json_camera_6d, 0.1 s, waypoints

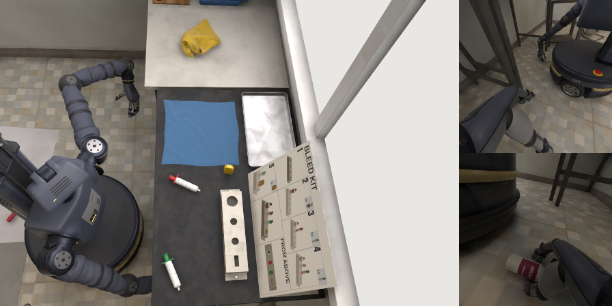R -342 568 1891, -55 37 75, 0 -90 44, 49, tips 15 14 124, 24 78 125, 6 78 125, -10 40 66, -22 39 60. L -557 -243 1849, -54 59 60, -67 -73 11, 96, tips 15 12 123, 21 -106 124, 4 -106 125, -13 -107 122, -28 -104 102. Base. Camera 1995, 11 -44 -89
{"right": {"position": [-0.342, 0.568, 1.891], "rotation": [-0.838, -0.246, -0.488, 0.004, -0.896, 0.445], "gripper": 0.049, "thumb": [0.015, 0.014, 0.124], "index": [0.024, 0.078, 0.125], "middle": [0.006, 0.078, 0.125], "ring": [-0.010, 0.040, 0.066], "little": [-0.022, 0.039, 0.060]}, "left": {"position": [-0.557, -0.243, 1.849], "rotation": [-0.502, 0.345, -0.793, -0.674, -0.731, 0.108], "gripper": 0.096, "thumb": [0.015, 0.012, 0.123], "index": [0.021, -0.106, 0.124], "middle": [0.004, -0.106, 0.125], "ring": [-0.013, -0.107, 0.122], "little": [-0.028, -0.104, 0.102]}, "base": [0.000, 0.000, 0.000]}

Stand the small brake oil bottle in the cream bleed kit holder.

{"right": {"position": [-0.343, 0.567, 1.891], "rotation": [-0.837, -0.258, -0.482, 0.020, -0.896, 0.444], "gripper": 0.030, "thumb": [0.015, 0.023, 0.124], "index": [0.024, 0.067, 0.125], "middle": [0.006, 0.067, 0.125], "ring": [-0.010, 0.040, 0.066], "little": [-0.021, 0.039, 0.060]}, "left": {"position": [-0.557, -0.243, 1.849], "rotation": [-0.502, 0.345, -0.793, -0.674, -0.731, 0.108], "gripper": 0.096, "thumb": [0.015, 0.012, 0.123], "index": [0.021, -0.106, 0.124], "middle": [0.004, -0.106, 0.125], "ring": [-0.013, -0.107, 0.122], "little": [-0.028, -0.104, 0.102]}, "base": [0.000, 0.000, 0.000]}
